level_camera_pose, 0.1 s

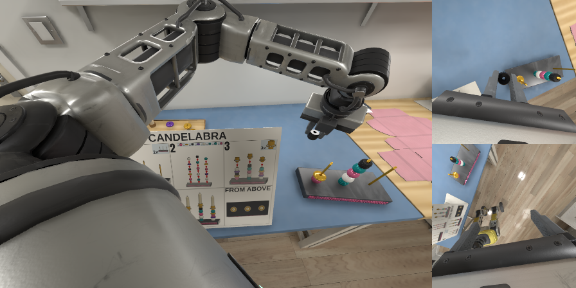R 437 -6 -76, 0 100 0, 72 0 -70, 110. L 286 307 327, 20 93 32, 85 0 -53, 24. Base. Head 44 48. Camera 517, 0 74 67, 100 0 0
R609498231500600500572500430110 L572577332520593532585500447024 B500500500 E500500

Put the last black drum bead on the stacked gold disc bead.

L579579321518593533587500451014
